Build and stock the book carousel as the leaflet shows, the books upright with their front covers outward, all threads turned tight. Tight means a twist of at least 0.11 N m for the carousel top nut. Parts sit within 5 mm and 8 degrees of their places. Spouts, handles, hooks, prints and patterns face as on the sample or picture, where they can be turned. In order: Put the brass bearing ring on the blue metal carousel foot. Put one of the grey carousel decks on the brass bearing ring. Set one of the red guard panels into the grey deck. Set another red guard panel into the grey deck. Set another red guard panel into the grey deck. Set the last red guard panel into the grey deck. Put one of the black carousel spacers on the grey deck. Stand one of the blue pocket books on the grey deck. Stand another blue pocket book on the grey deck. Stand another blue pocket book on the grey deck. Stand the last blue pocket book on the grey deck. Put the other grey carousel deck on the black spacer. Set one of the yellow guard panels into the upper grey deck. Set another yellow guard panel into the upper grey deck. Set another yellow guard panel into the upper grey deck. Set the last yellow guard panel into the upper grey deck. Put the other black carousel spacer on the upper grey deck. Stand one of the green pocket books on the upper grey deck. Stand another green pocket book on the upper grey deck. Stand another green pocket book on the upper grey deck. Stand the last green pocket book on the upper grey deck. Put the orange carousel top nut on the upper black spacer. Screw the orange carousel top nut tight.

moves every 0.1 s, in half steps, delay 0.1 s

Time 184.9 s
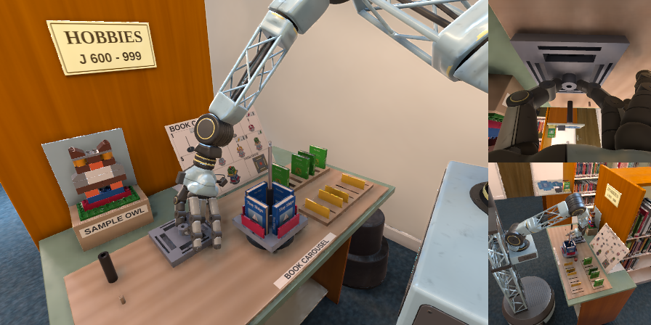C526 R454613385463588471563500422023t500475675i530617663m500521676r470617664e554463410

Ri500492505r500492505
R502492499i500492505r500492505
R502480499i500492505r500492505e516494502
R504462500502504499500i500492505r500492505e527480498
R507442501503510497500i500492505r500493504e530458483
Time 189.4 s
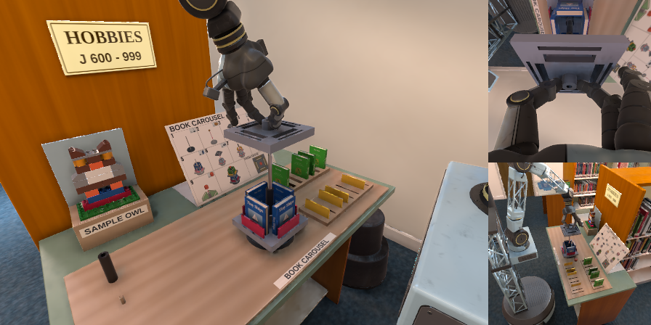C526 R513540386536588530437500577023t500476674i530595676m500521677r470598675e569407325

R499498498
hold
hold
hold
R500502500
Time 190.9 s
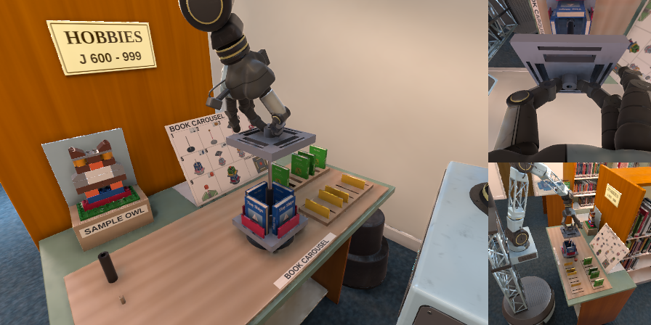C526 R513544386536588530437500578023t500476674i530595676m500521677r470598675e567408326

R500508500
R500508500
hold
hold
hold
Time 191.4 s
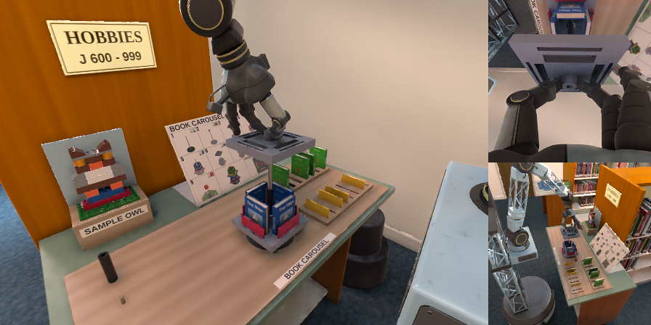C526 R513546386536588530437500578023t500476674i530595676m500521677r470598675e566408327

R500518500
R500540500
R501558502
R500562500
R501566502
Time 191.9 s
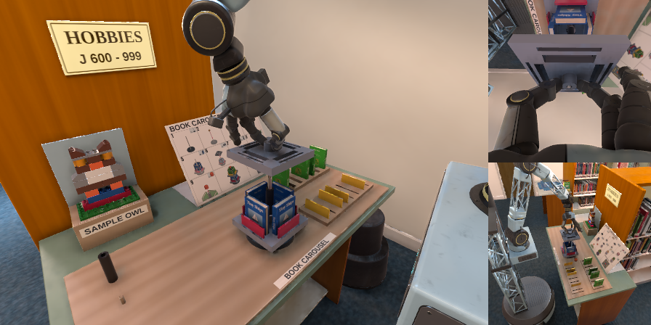C526 R513553386537588529437500578023t500476674i530595676m500521676r470598675e561410328

R501566502
R501564502
R501558502
R501544502
R501528502
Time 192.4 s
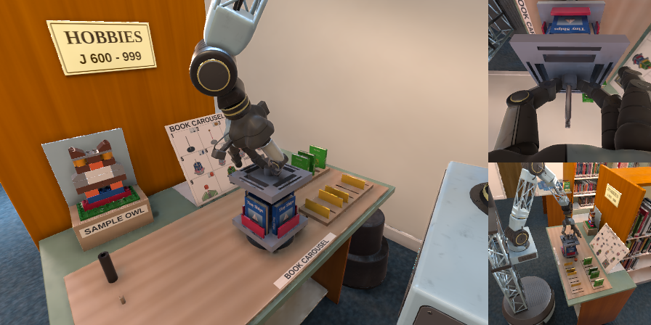C526 R513571386537588529437500578023t500476674i530595676m500521676r470598675e548415333

R501520502
R501516502
R501510502
hold
hold
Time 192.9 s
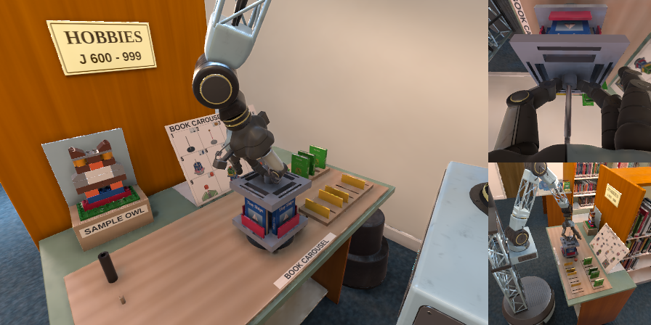C526 R513576386537588529437500578023t500476674i530595676m500521676r470598675e544417334

hold
Rt500515495m500478492r500499500
R501496502t500501500m500499500r500499500
Rt500499500m500501500r500501500
Rr500501500
Rt500500499m500500499
Rt500500499
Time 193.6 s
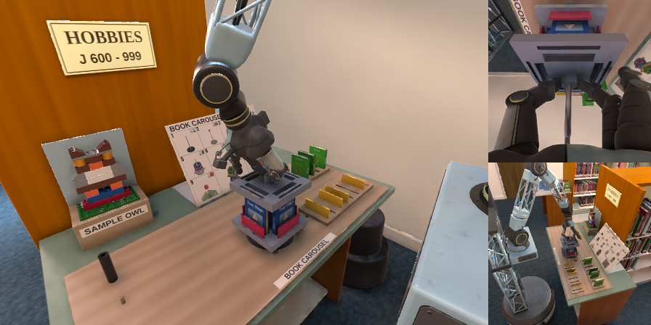C526 R513575386536588530437500578027t500473675i530595676m500524677r470599675e544417334

R500498500t500496500i500502499m500505500r500501499
Rt500494501i500515492m500507501r500513492
Rt500493501i500518489r500516490
Rt500496501i500516490r500516490
R497492497i500515489r500515489
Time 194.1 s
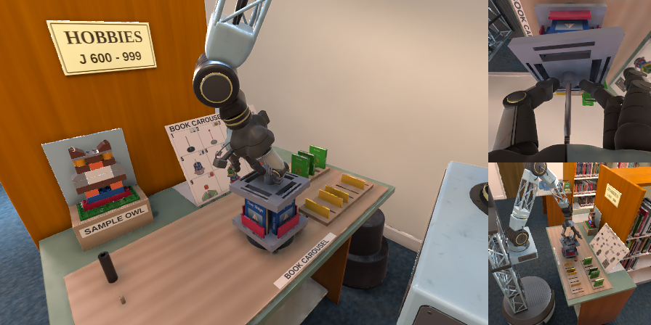C526 R513575386536588530437500578036t500469675i530603673m500528677r470605672e544417334

R490476491i500512491r500511491
R480460482i500509493
R468452474i500505496
R480442482499500503500t500497500m500505500r500502498
R509426505494500507500t500493500i500501499m500508500
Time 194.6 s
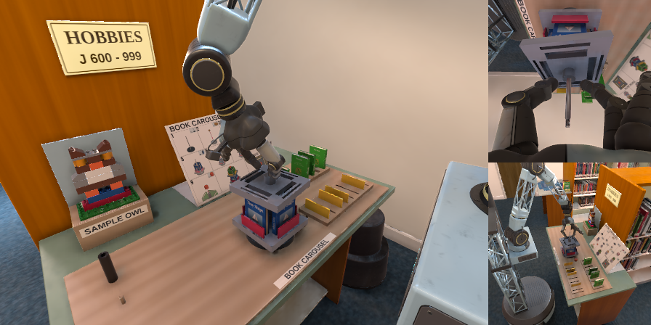C526 R509568383536588530437499578041t500466676i530624658m500530678r470623658e548415331

R550428531488500513500t500490500m500511500
R579450550483500518500t500488500m500511500
R589488554483500518500t500488500i500502498m500512500
R591524549483500518500t500487500m500512500
R589552543485498517500t500487500m500512500
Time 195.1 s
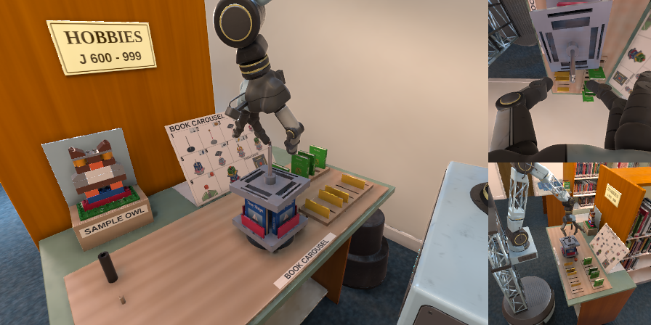C526 R519555389527594522437500578063t500456676i530623659m500542678r470624657e571407329

R586566540488498513500t500488500m500511500
R581570540490498513500
R581570538490500513500
R580570536490500513500e485516558
R578568533490500513500e478520561
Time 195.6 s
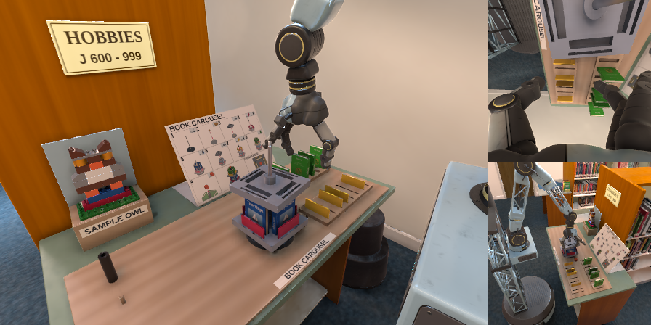C526 R543571401513599510436500577094t500440676i530623659m500558678r470624657e573408339

R575568534491498510500e477524570
R572568539491498510500e485530584
R567572542491500510500e492538596
R557576544493500509500e493546604
R545576536497500508500e496550601
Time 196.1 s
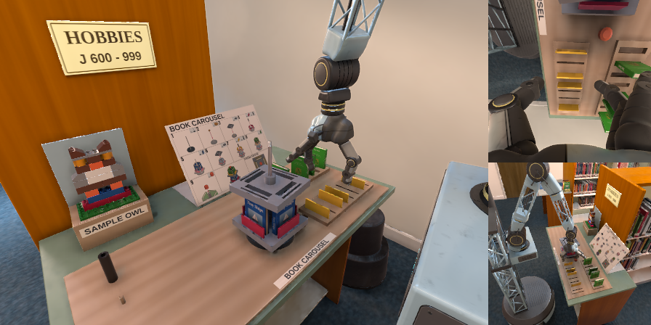C526 R562589411503600502436501577096t500440676i530623659m500558678r470624657e569416359

R527568524
R513548512501500502500
R503522503
hold
hold
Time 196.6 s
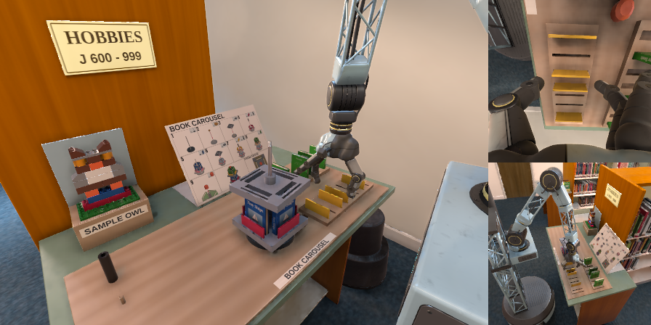C526 R569604416500600499436501577096t500440676i530623659m500558678r470624657e568425378

hold
R496512500500498500500
R493524499
R494530500500498500500
R496528500t500503500i500502498m500498500
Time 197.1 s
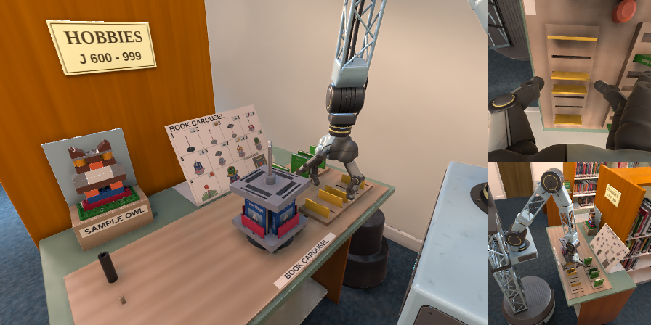C526 R568605416500600500435500576096t500440676i530623659m500558678r470624657e568426380

R497526499t500506500m500494500
R498524501t500509500m500491500
R500516500t500510500m500489500
Rt500508500m500495500
Rt500501500m500497500
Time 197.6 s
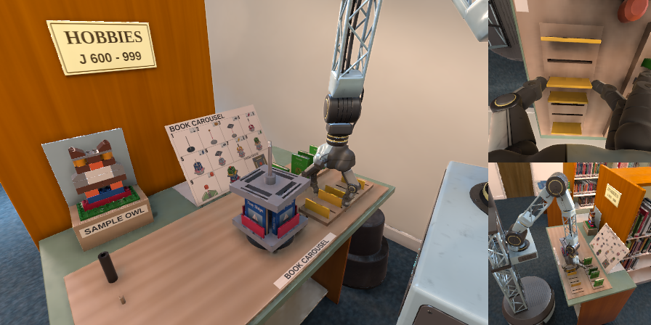C526 R568612416500600500435500576081t500446676i530622660m500551678r470624657e568431386

Rt500506499i500500499m500487499r500495504
Rt500511499i500496503m500478498r500493506
Rt500514499i500493506m500476497r500492506
R500496500t500516498i500494505m500475496r500492506
R500480500t500517498i500495503r500492506
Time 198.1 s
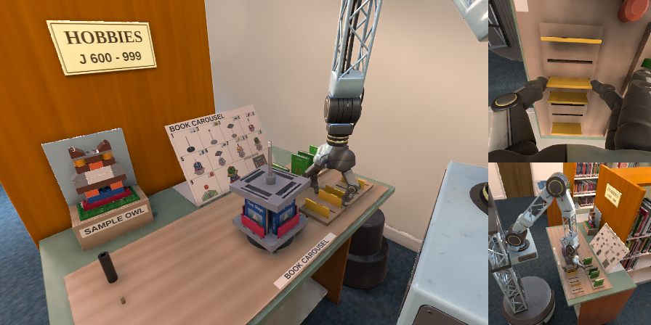C526 R568612416500600500435500576079t500447676i530615665m500549678r470619662e568431386

R499462498500498500500i500495503r500492505
R497442493r500492505
R491430484498498501500i500501499r500492505
R483420468499496503500r500492505
R473416455497494503500r500492505
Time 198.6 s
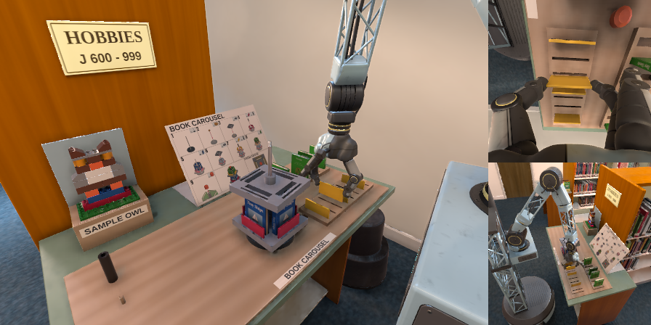C526 R567604415500600500434500575078t500448676i530603673m500549678r470608669e568423375

R465416445494494502500r500491504
R456418445494496502500
R448420448
R445420451496500502500
R442420454496502502500
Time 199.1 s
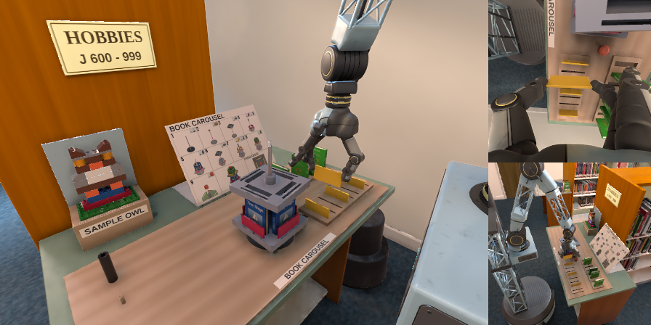C526 R557580402497600497431500572078t500448676i530603674m500549678r470595675e574410348

R441420457496504502500
R441420455496504502500
R443420452
R445422449
R446426447
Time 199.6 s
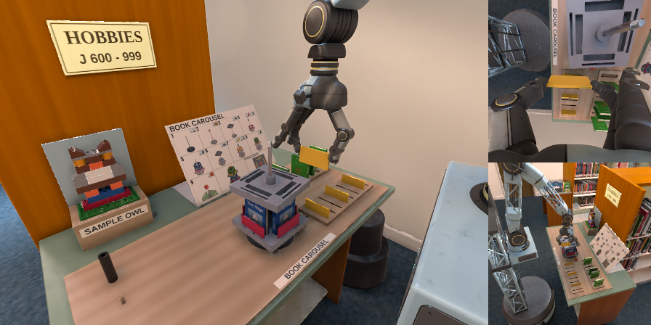C526 R542559390495600496433500574078t500448676i530603674m500549678r470595675e587404327

R440432443500496500500
R433444441500494500500
R419474451501492497500
R410508466501494497500
R406542487503500497500
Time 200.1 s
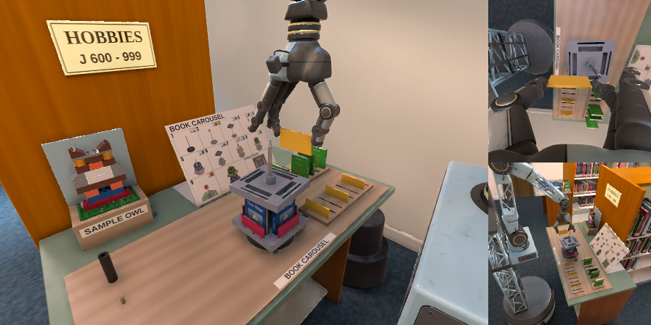C526 R525544375496600497430500572078t500448676i530603674m500549678r470595675e595403317

R413560503503504497500
R424574514503508497500
R435580516502508499500
R460570512502506499500
R482554508503504501500
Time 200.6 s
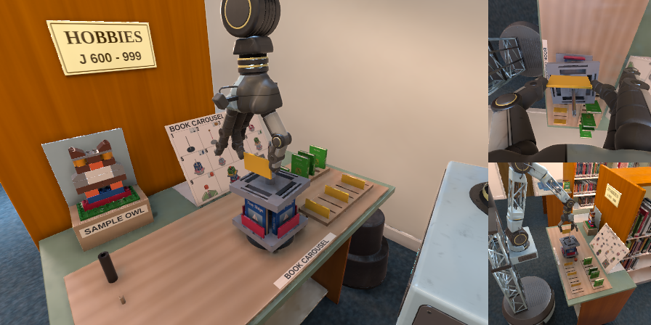C526 R504559375501600499433501574078t500448676i530603674m500549678r470595675e571407329

R495530504
R498512501
hold
hold
hold
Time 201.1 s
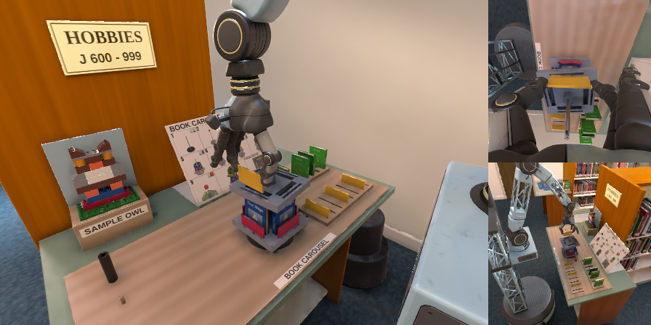C526 R501567376500600500434500575078t500448676i530602674m500549678r470595675e564409333

R503502501
R504504498498496501500
R506508498498492501500
R506510498501490502500
R506510498501492502500
R506508498498492501500
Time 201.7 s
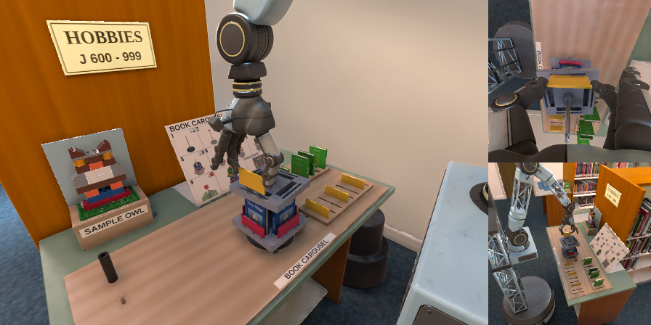C526 R502568376500600499431500573078t500448676i530602674m500549678r470595675e564409333

R504508498498492501500
R504510498
R503510497500496500500
R502510499e490504497
R498510501
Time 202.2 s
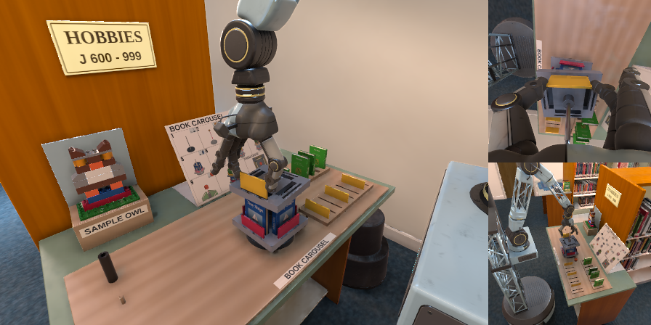C526 R503570375499600499427500568078t500448676i530602674m500549678r470595675e563410335

R498510501
R500510500
R500512500
R500512500
R500510500
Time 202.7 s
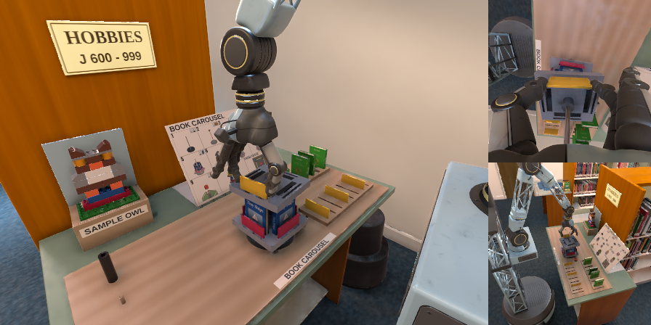C526 R503573375499600499426500568078t500448676i530602674m500549678r470595675e560411335

R500506500
hold
R500502500
hold
hold
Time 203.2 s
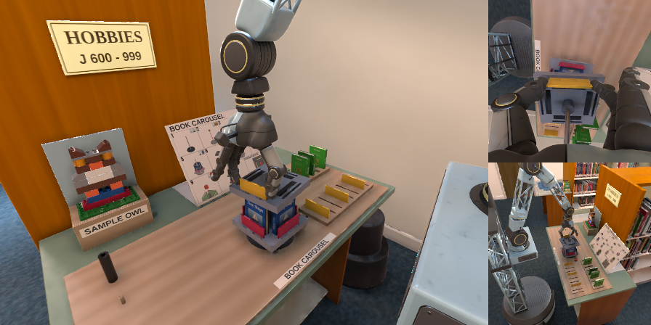C526 R503575375499600499426500568078t500448676i530602674m500549678r470595675e559412336

R499500503500506500500
R496500506500514500500
R494502507500516500500
R494502507500516500500
hold
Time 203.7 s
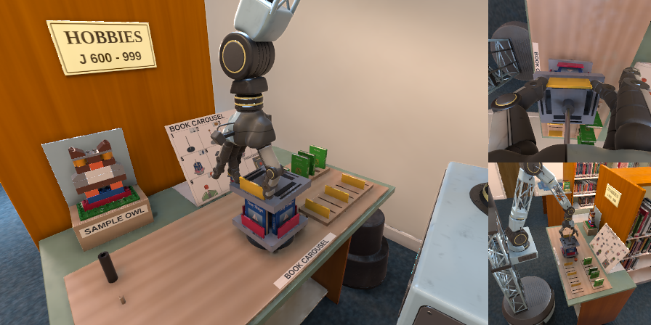C526 R502575376499600499433500574078t500448676i530602674m500549678r470595675e558412336

hold
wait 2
R500500500t500508500i500503498m500487499
Rt500499500i500501500m500499500
R500500500m500501500
hold
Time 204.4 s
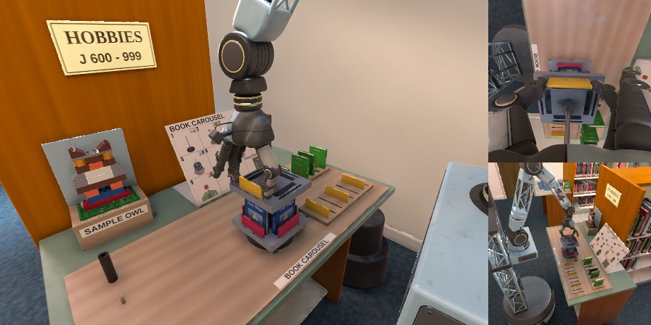C526 R502575376499600499435500576081t500446676i530602674m500550678r470595675e558412336

Rt500499500m500501500
Rm500501500r500502499
Rt500495500i500505497m500505500r500507497
Rt500491500i500513491m500509500r500518491
Rt500489500i500515489m500511500r500520488
Rt500489500i500509493m500511500r500518488
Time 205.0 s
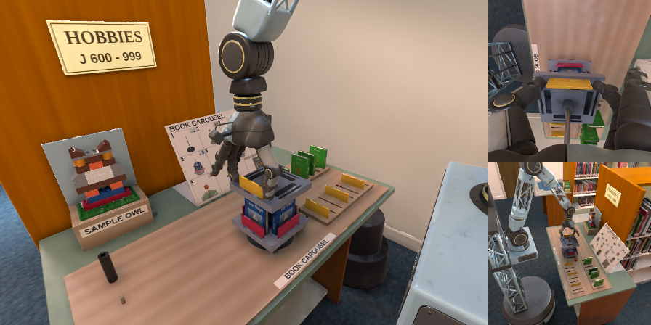C526 R502575376499600499435500576094t500440676i530610669m500557678r470607670e558412336

Rt500490500i500506495m500509500r500512490
Rt500494500i500512490m500506500r500508493
Rr500505496
R500492500
R500474500i500505496
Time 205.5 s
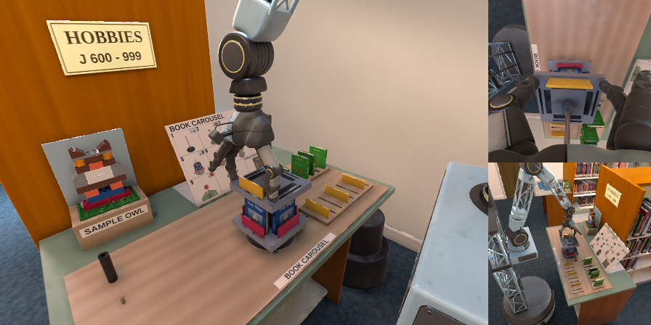C526 R502575376499600499435500576114t500430676i530621660m500568678r470624657e558412336

R506452504t500506500m500498500
R516432513m500495500
R530424526500502500500t500505500i500501499
R548430543m500495500
R565452553500504500500m500495500
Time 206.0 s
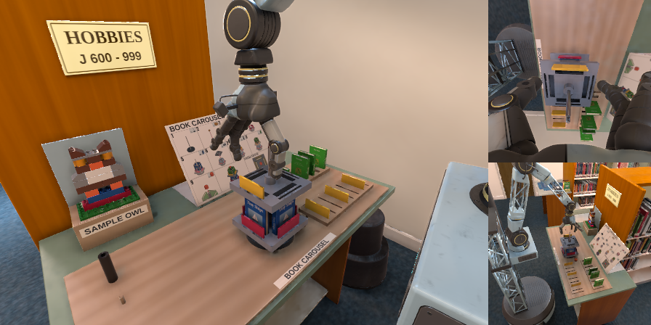C526 R506560380498600499435500576105t500435676i530624657m500564678r470624657e569408331

R577482557t500501500m500495500
R583510555t500503500
R583534550t500504500
R582548546t500502500i500499501m500495500
R578556543t500499500i500499500m500499500
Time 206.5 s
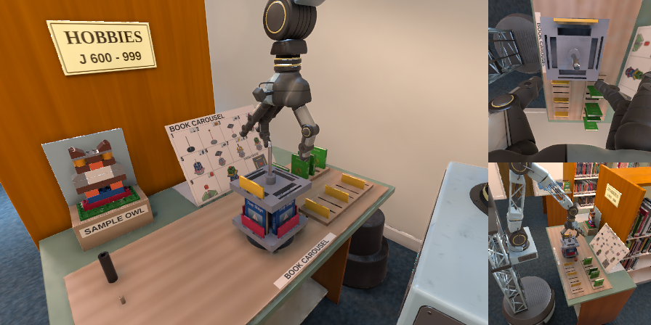C526 R526560394498600499436500577098t500438676i530625657m500559678r470624657e577406331

R578558542t500499500i500500499
R578560542t500502500i500501499m500502500
R579560539502498499500t500502500
R578560537
R577560535
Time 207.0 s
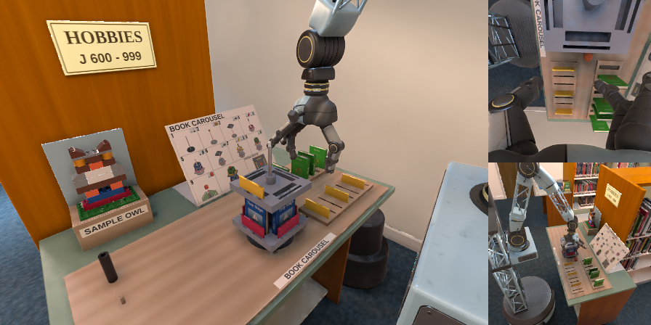C526 R544574404499600499436500577096t500438676i530625656m500558678r470624657e573409344

R576562538
R576562542
R575560545
R572558548
R563562548502498499500
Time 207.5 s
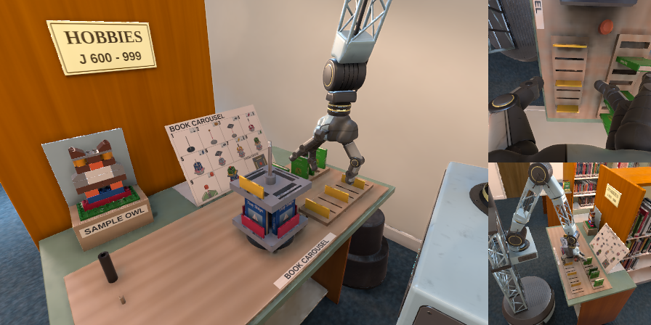C526 R564590414499600499436500576096t500439676i530625656m500558678r470624657e573416363

R551564540
R530558525
R513542512
R503520503
hold
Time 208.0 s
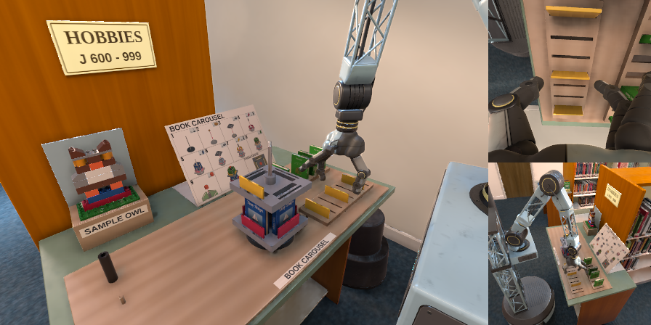C526 R575605422500600499435500576096t500439676i530625657m500558678r470624657e577426382

hold
hold
hold
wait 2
R498510501
R496522502499502498500
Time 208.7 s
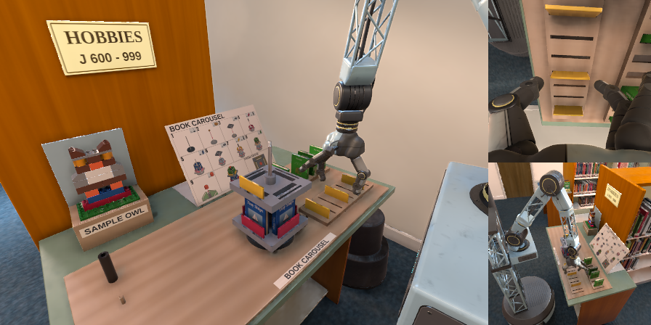C526 R575605422500600500435500576096t500439676i530625657m500558678r470624657e577426383

R496528502
R496526502t500502500m500498500
R498524501t500505500m500495500
R500522500t500508500m500492500
R500514500t500511500m500489500
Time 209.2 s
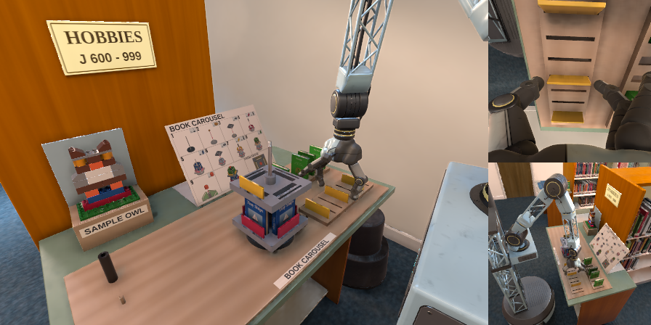C526 R575611423500600499436501576093t500440676i530625657m500557678r470624657e575431388

Rt500509500m500495500
R500500500t500499500m500499500
Rt500503500i500498502m500491499r500499501
Rt500509499i500493506m500481498r500495504
Rt500515498i500493506m500475496r500493506
